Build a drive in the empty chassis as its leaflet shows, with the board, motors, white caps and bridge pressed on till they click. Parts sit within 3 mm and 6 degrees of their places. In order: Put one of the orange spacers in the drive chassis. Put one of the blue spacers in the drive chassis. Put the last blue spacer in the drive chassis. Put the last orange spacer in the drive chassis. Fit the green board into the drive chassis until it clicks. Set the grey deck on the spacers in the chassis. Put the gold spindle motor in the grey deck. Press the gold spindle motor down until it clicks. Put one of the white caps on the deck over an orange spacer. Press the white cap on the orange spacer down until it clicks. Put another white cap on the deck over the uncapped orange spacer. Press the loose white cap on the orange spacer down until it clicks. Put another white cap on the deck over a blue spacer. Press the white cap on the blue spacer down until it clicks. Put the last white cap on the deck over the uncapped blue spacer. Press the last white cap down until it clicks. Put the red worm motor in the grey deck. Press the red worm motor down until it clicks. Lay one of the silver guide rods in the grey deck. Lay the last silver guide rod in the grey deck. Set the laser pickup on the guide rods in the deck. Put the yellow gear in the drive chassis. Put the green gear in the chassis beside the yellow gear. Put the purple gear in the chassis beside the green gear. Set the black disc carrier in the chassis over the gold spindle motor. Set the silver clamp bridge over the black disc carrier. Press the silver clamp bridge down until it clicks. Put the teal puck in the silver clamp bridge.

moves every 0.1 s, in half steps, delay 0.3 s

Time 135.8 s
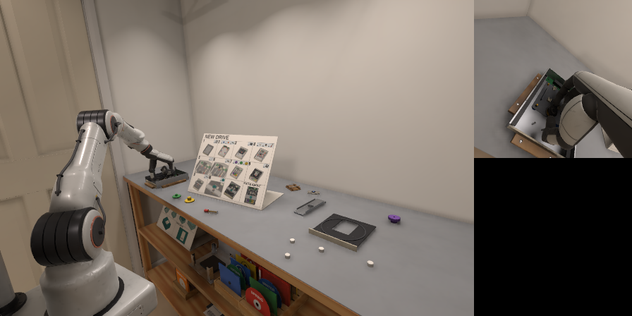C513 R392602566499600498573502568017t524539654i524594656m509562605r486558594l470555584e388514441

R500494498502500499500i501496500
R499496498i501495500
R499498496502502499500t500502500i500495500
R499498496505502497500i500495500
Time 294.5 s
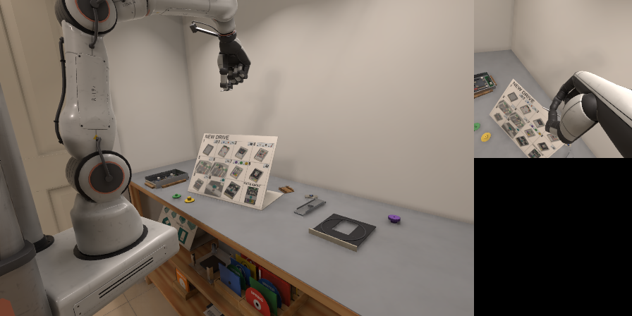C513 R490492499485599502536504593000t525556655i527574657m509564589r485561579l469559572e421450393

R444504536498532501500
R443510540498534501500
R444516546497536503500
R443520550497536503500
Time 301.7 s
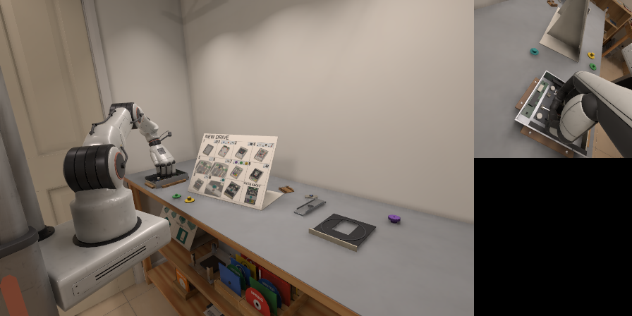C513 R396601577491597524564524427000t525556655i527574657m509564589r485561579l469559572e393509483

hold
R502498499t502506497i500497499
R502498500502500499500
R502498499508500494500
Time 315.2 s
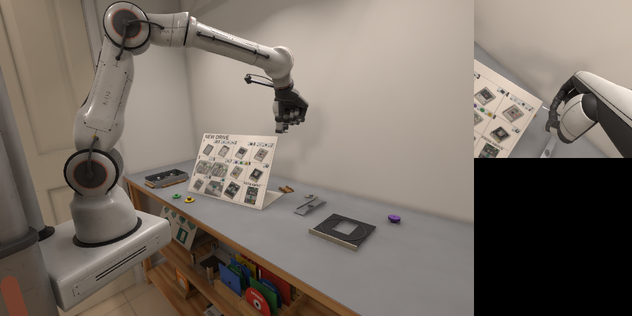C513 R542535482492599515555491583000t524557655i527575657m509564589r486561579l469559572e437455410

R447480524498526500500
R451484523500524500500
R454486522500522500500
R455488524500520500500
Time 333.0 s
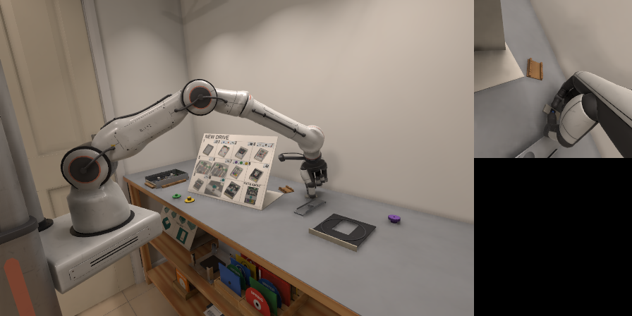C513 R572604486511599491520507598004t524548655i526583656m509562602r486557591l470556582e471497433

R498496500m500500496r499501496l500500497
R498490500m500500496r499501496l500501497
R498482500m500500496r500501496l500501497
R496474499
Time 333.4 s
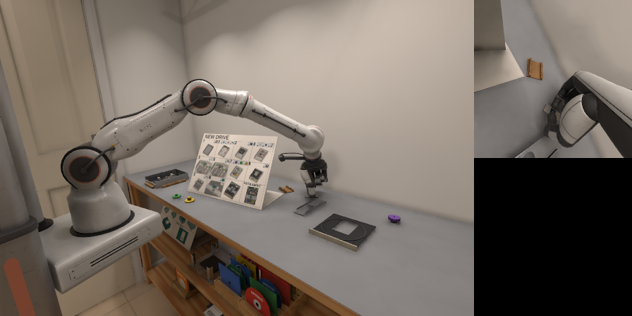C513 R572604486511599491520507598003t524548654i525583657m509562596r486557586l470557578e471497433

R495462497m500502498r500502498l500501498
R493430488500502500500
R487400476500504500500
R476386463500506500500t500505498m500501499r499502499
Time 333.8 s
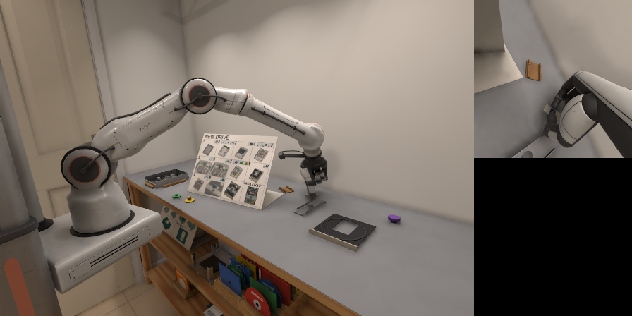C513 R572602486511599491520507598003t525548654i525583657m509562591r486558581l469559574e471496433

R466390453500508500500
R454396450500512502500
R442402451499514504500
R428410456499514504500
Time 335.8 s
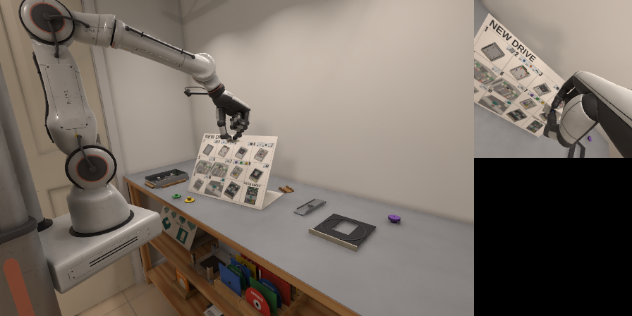C513 R491540487505599486565507576005t524548654i525583657m509564589r486561580l469560573e389449409

R413514572501508502500
R410518575501508502500
R412520576501508502500
R414524578501506502500
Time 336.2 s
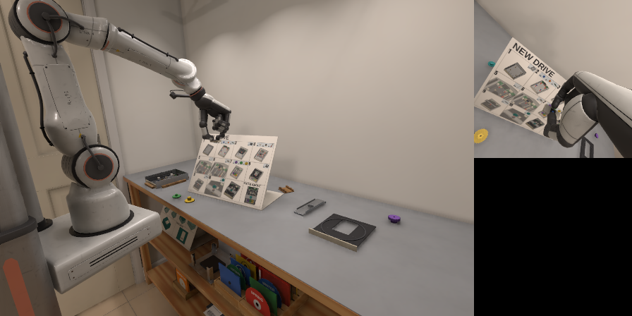C513 R472542500504599486570507571005t524548654i525583657m509564589r486561580l469560573e388450404

R415528581501506502500
R419532582501506502500
R419536582501504502500
R421538580501502502500
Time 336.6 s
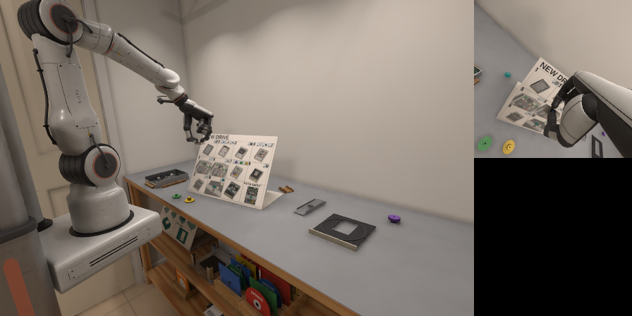C513 R453546517503599486574507567005t524548654i525583657m509564589r486561580l469560573e393449409

R424540579501502502500
R425546581
R428550578
R433554577
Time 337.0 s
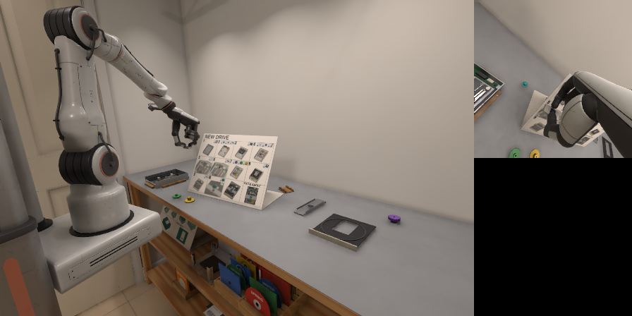C513 R436554534503599485577508564005t524548654i525583657m509564589r486561580l469560573e397450424

R433560577
R437566574
R442572571
R448580564
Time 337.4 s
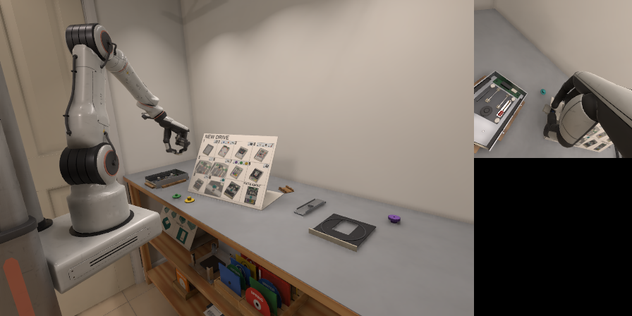C513 R419565552502599485577508563005t524548654i525583657m509564589r486561580l469560573e395454443

R456584557
R467580544
R481570526
R491550512
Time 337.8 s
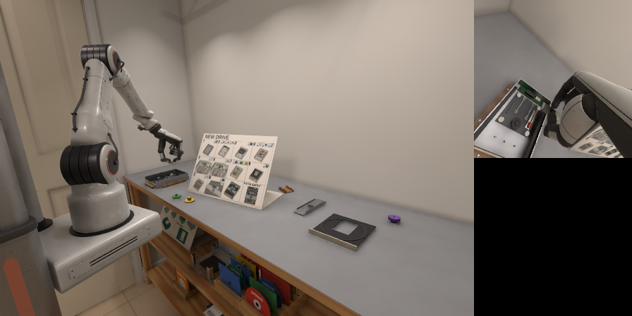C513 R406580567502599484577508563005t524548654i525583657m509564589r486561580l469560573e390464462

R499530504
hold
R503500497
hold
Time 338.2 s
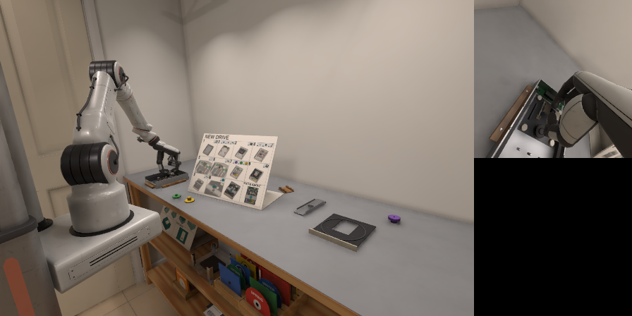C513 R400595574502599484577508563005t524548654i525583657m509564589r486561580l469560573e387473473

hold
hold
hold
R503498497
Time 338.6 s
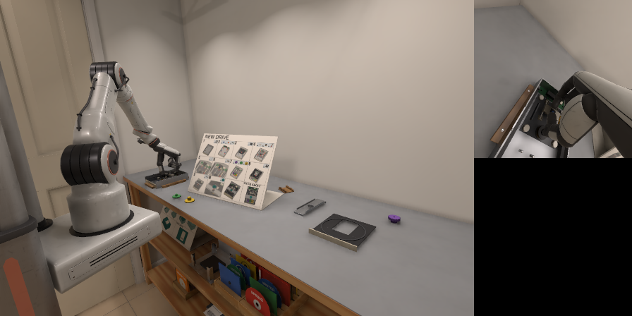C513 R400597575502599485577508563005t524548654i525583657m509564589r486561580l469560573e387474473

R505498495
hold
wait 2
R500500498502500500500
R502500499503498503500
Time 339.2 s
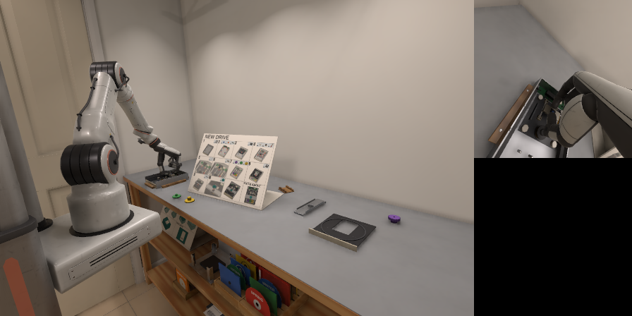C513 R401597574502599486577508563005t524548654i525583657m509564589r486561580l469560573e388473473

R502502499503498503500
R500504498
R500506498
R500506498
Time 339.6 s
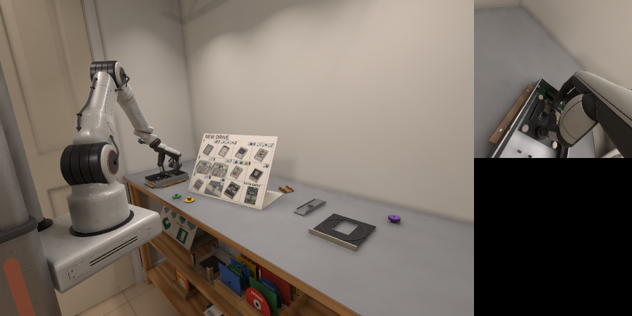C513 R401598575501599487576508564005t524548654i525583657m509564589r486561580l469560573e388473473

R500506498
R500506498
hold
R501500496
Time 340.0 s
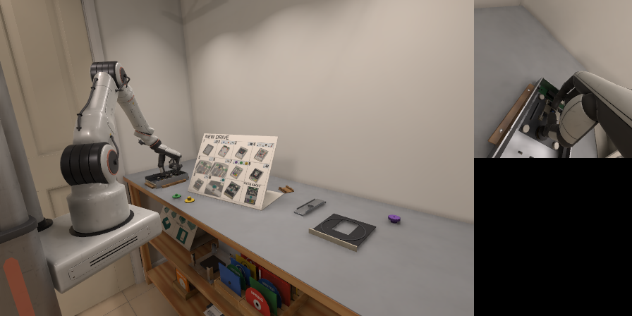C513 R401600575501599487576508564005t524548654i525583657m509564589r486561580l469560573e388473473

R501498496
hold
hold
hold
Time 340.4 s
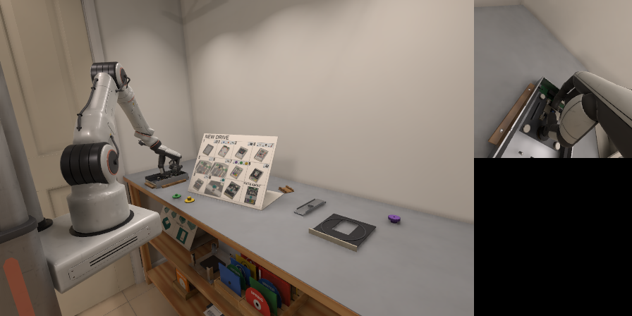C513 R401601575501599487576508564005t524548654i525583657m509564589r486561580l469560573e388474474

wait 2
Rt500503499i500497498
Rt500501500i500499500
Rt500499500i500501500
Rt500498500i500502500
Rt500497500i500503500
Rt500498500i499504500m500499504r500499502l500499502
Rt501500500m500499508r500500505l501497507
Rt500501500i500501499m500499508r500498505l500498504
Rm500500508r500497509l502497505
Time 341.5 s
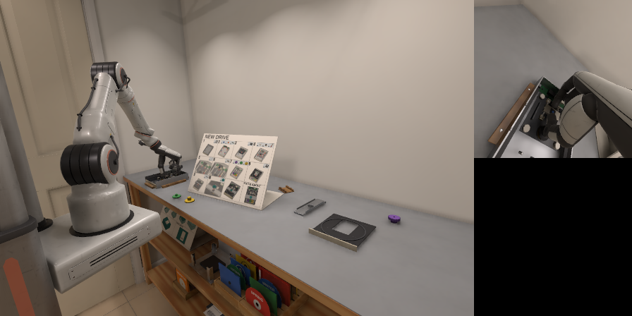C513 R401601575501599487576508564008t524546655i525585657m509564589r486561580l469560573e388474474

Rm500499507l501498504
Rm500498506r500499507l501498504
Rm500499504r500500503
Rr500500502l501500502
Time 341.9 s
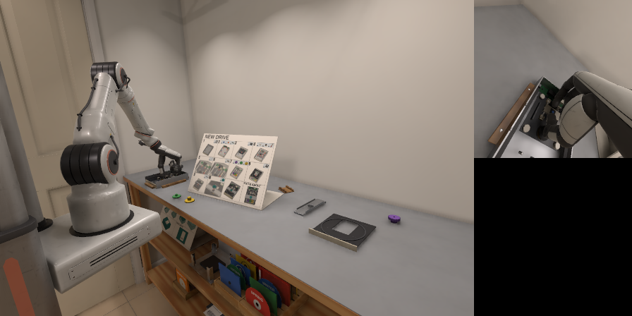C513 R401601575501599487576508564008t524546655i525588656m509563598r486558587l469556578e388474474

R500496498l501501502
R500492498r500500501
R500484498l500501501
R501476496
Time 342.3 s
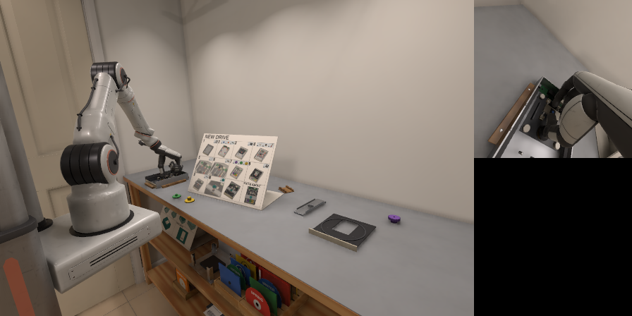C513 R401601575501599487576508564007t524546655i525588656m509561605r486557593l470554583e388474474

R504464482502506500500
R512446449508522502500
R520438416512536501500
R525452393515544499500
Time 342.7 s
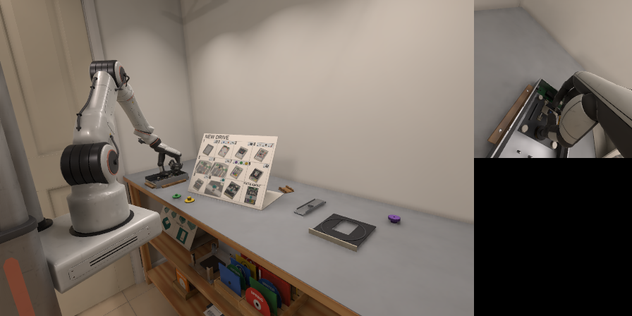C513 R401597574500599488577508564007t524546655i525588656m509561605r486557594l470556584e388473473

R528472383513550497500
R526488381514552495500
R525500387512548495500
R522508400508542494500
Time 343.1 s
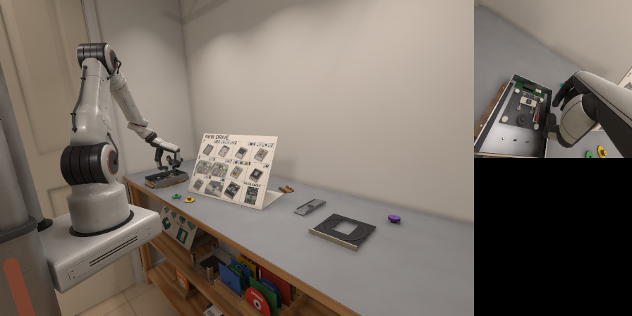C513 R406586556498600498591503541007t524546655i525588656m509561605r486557594l470556584e389462458

R518514424506534493500
R512520449503524495500
R507520471500514498500
R505512487
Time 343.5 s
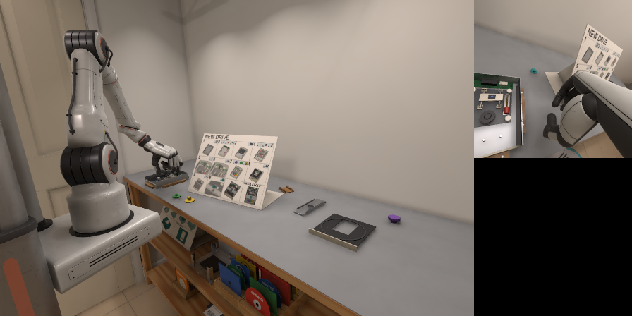C513 R411587535503600508600497508007t524546655i525588656m509561605r486557594l470556584e389456446

hold
R500498498
hold
R500498498
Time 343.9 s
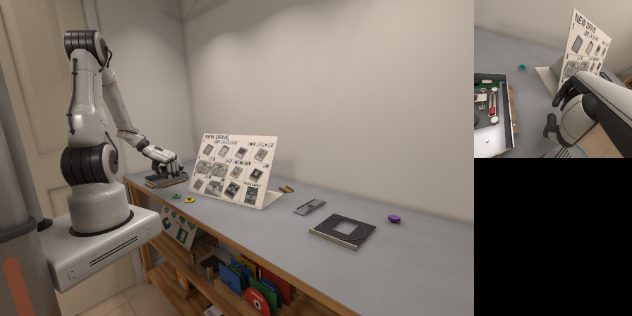C513 R412590530505599509600495500007t524546655i525588656m509561605r486557594l470556584e389456446

hold
B498494500
B494482500
B490468500
B486456500
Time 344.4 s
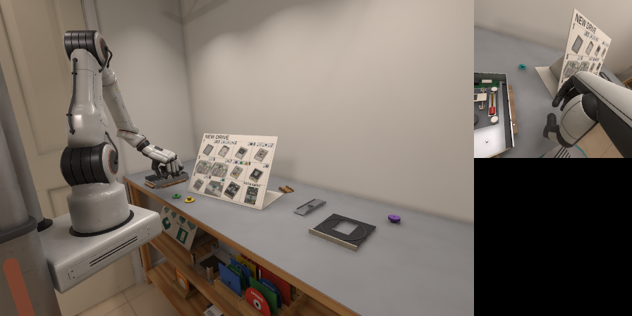C513 R412590530505599509600495500007t524546655i525588656m509561605r486557594l470556584e389456446

B484449499
B482445499
B483446500
B484451500
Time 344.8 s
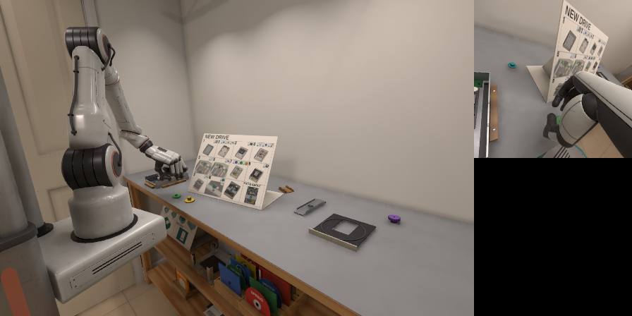C513 R421590520505600508600495500007t524546655i525588656m509561605r486557594l470556584e397456436

B487461500
B492474500
B496488500
hold
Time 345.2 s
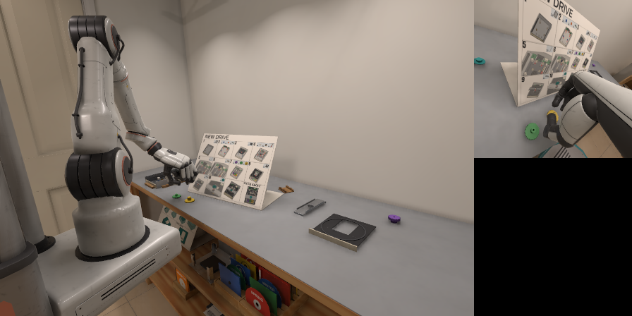C513 R436590500505599509600495500007t524546655i525588656m509561605r486557594l470556584e412456417

hold
hold
hold
R502506499t500499500i500501500
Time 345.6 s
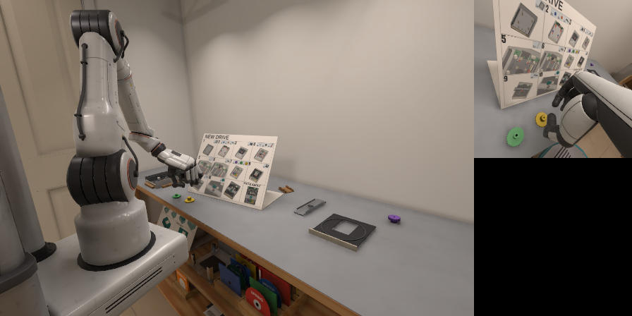C513 R441590495505599509600495500007t524546655i525588656m509561605r486557594l470556584e417456411

R502518499
R504532499
R505540497t500499500
R505532497
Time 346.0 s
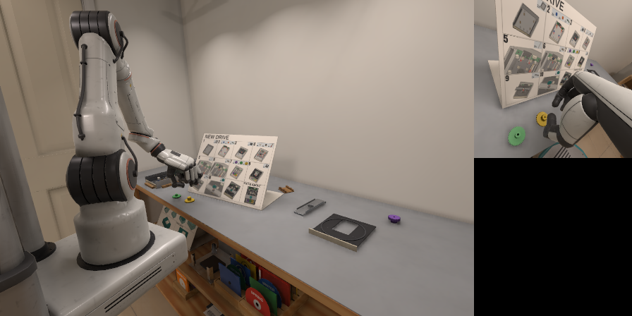C513 R440590495505600509600495500008t524546655i525588656m509561605r486557594l470556584e417456412

R503520497
R502508499
R500502498
hold
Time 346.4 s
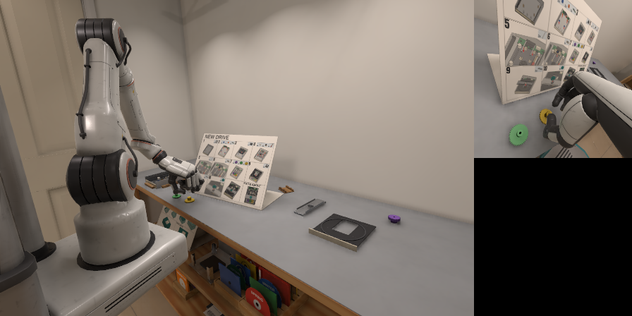C513 R441598495505600508600495500009t524545655i525589656m509561605r486557594l470556584e416459417

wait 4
R500500500
hold
hold
hold
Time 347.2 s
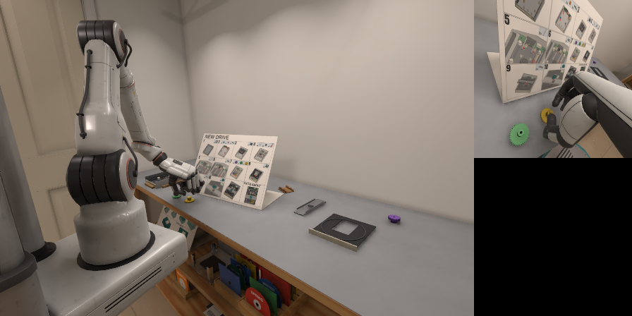C513 R441599495505599509600495500009t524545655i525589656m509561605r486557594l470556584e416459418

R503504497
R504512493
R501514494
R501508496500498500500
R500504498
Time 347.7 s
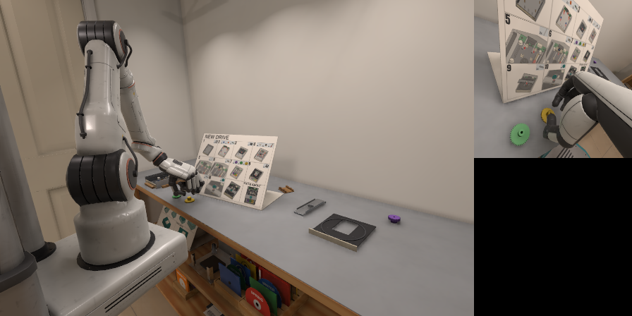C513 R441600495505599509600495500009t524545655i525589656m509561605r486557594l470556584e416459419

hold
hold
Rt500503500i500497500
Rt500505500i500495500
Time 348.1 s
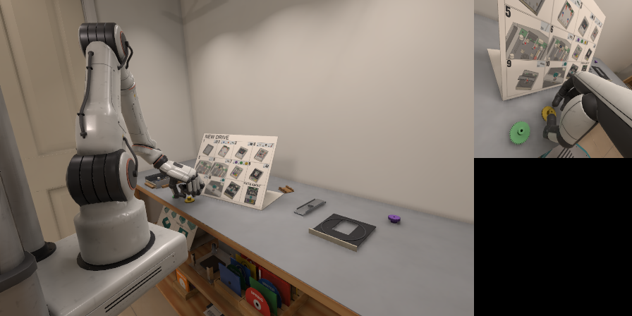C513 R441602495505600509600495501009t524545655i525589656m509561605r486557594l470556584e416460420

hold
Rt500503500i500495500
Rt500502500i501495500
Rt500502500i501495500
Rt500503500i501495500
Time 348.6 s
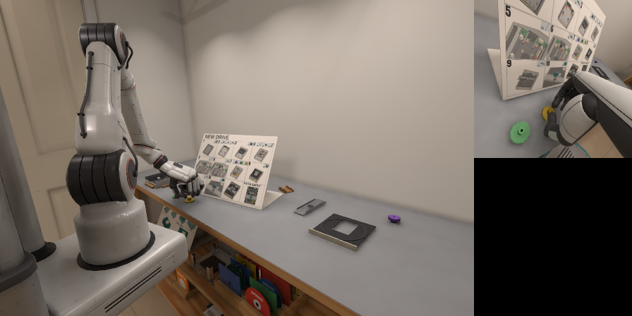C513 R441602495505600509600495500003t524549655i525585657m509561605r486557594l470556584e416460420

Rt500499500i500498500
Rt500501498i500498498r500500499
Rt500503498i500497497m500500496r500500496l501500496
Rt501504498
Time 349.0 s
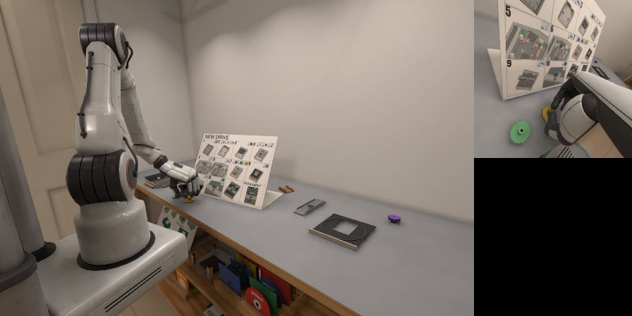C513 R441602495505600509600495500000t524551655i526580657m509561605r486557594l470556584e416460420

Rt501505499i501496499m500500495r500500496l501501496
Rm500500495r500500496l501501496
Rr500500496
Rm500500496r500501496l500501497
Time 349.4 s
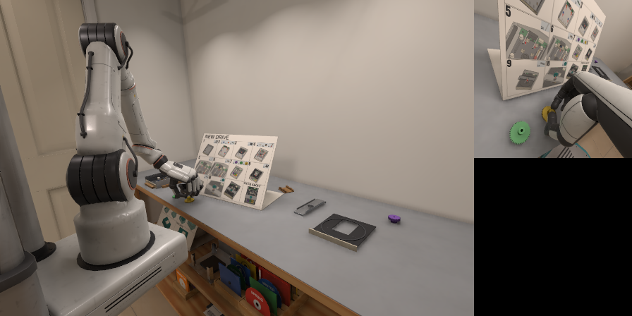C513 R441602495505600509600495500000t524550654i526579656m509562602r486557591l470556581e416460420

R500496498t500504498m500500496r500501496l500501497
R500484498
R498468501m500501497r499501498l500501498
R489452514
